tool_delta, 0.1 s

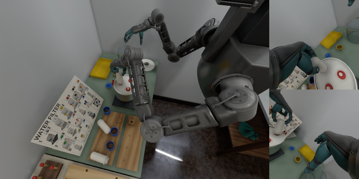R 11 524 774, -25 97 -4, -95 -25 -16, 96, tips 15 -12 123, 21 106 124, 4 106 125, -13 107 122. L -78 578 525, 1 100 -1, 89 -1 -46, 38, tips 15 -21 124, 24 -74 125, 6 -74 125, -10 -40 61. Base. Camera 1638, 3 82 57, 100 -3 0

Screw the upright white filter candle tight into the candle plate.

R500500500t500500500r500500500 L500500500500500501485t501488498i499507499m500507498r500499497 B500500500
